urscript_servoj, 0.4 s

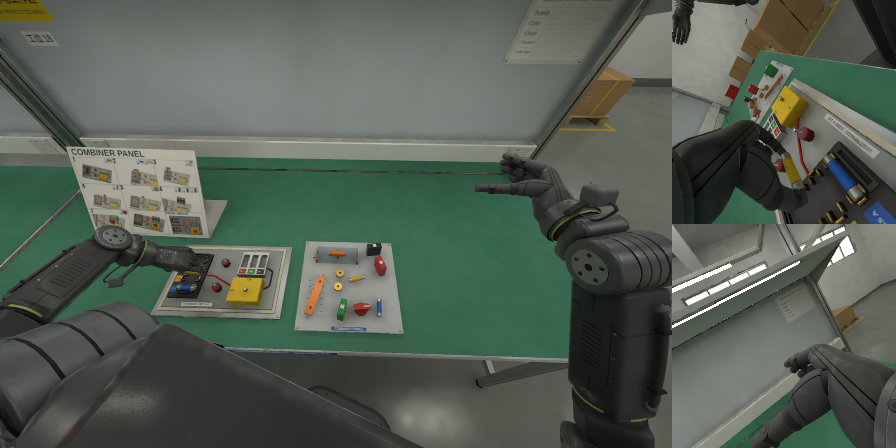R joints 23 24 -10 130 32 -60 85, 539 -107 1282, 42 87 -26, 91 -41 9, 81, tips 13 -10 103, 18 89 104, 3 90 105, -11 90 102, -24 88 86. L joints -41 56 31 82 107 -68 -116, 285 537 931, 25 10 -96, -33 94 1, 32, tips 13 -8 105, 13 -66 105, 5 -38 53, -9 -35 47, -18 -35 43. Torso joints 882. Base. Camera 123 30 1547, 59 23 -77, 37 -93 0
servoj([0.3960, 0.4214, -0.1781, 2.2634, 0.5560, -1.0519, 1.4763]) # right
rq_move(0) # right
set_thumb([0.013, -0.010, 0.103]) # right
set_index([0.018, 0.089, 0.104]) # right
set_middle([0.003, 0.090, 0.105]) # right
set_ring([-0.011, 0.090, 0.102]) # right
set_little([-0.024, 0.088, 0.086]) # right
servoj([-0.7196, 0.9701, 0.5474, 1.4271, 1.8756, -1.1872, -2.0176]) # left
rq_move(155) # left
set_thumb([0.013, -0.008, 0.105]) # left
set_index([0.013, -0.066, 0.105]) # left
set_middle([0.005, -0.038, 0.053]) # left
set_ring([-0.009, -0.035, 0.047]) # left
set_little([-0.018, -0.035, 0.043]) # left
set_torso([0.882])
set_base([0.000, 0.000, 0.0000])

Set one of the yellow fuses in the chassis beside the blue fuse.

servoj([0.3931, 0.4224, -0.1766, 2.2643, 0.5567, -1.0499, 1.4756]) # right
servoj([-0.6617, 1.0324, 0.4400, 1.2419, 1.9855, -1.2047, -2.1503]) # left
rq_move(203) # left
set_thumb([0.013, -0.021, 0.104]) # left
set_index([0.014, -0.054, 0.104]) # left
set_middle([0.005, -0.037, 0.054]) # left
set_ring([-0.008, -0.035, 0.047]) # left
set_base([0.000, 0.000, -0.0001])
